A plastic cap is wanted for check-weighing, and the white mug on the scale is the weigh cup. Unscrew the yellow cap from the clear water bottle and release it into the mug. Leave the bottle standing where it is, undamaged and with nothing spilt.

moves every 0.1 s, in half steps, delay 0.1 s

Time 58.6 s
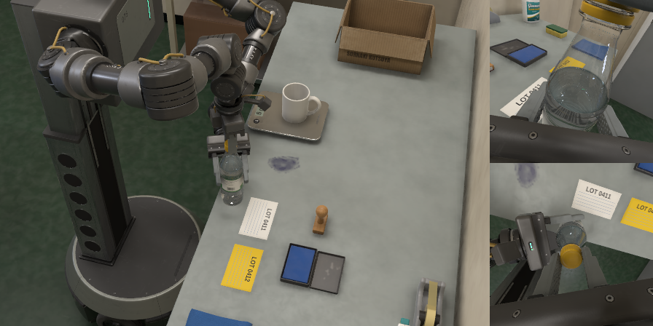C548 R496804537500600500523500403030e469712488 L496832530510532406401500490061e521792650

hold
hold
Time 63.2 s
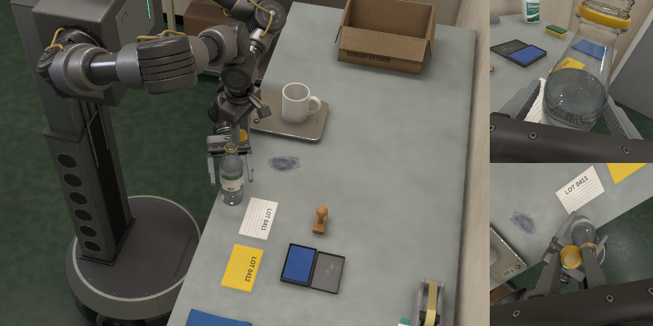C548 R506798543502600502436503423030e470703497 L496831530510532406401500490098e521792650

R586494575507540496500 L502498503
R576502589507540496500 L499494517
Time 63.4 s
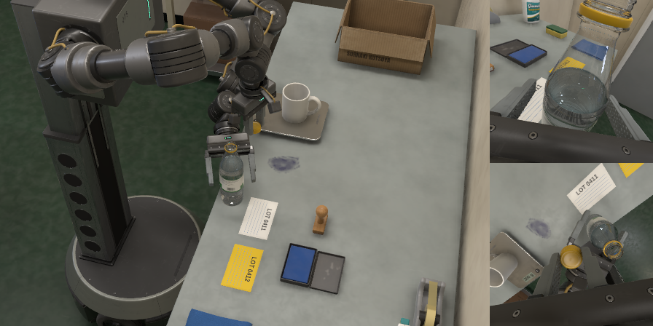C548 R515797550503600504427505432030e475704503 L496831530510533406401500490098e521792650

R562510600507540496500 L497488535
R550516608507540496500 L493482556
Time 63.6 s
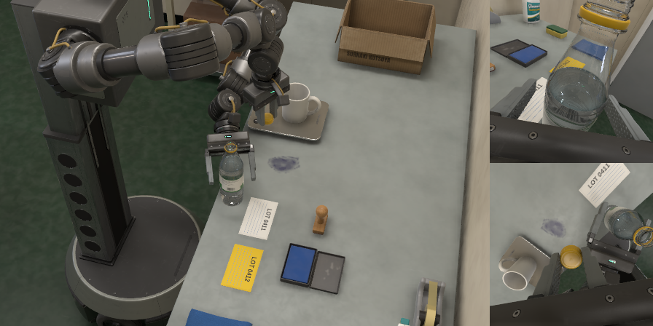C548 R522798559505600506418507443030e481706511 L496830533510533406401500490098e522792653

R543520612507540496500 L490476570e516486559
R539520613507540496500 L489474579e516484566
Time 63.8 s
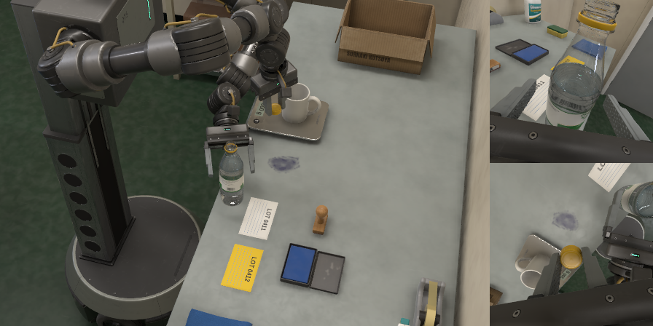C548 R527800570507600507411509455030e486709519 L495828540510533406401500490098e524791658

R538522611506540494500 L490472580
R540522610507540496500 L491474575
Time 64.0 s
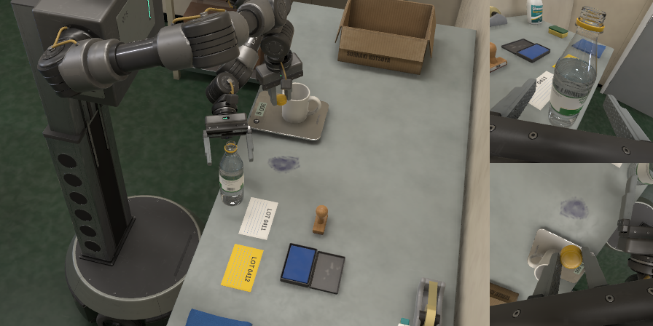C548 R531802581509599508406511468030e490713528 L495825548510533406401500490098e525789665

R540522610507538496500 L492476565
R540526610507538496500 L492482550
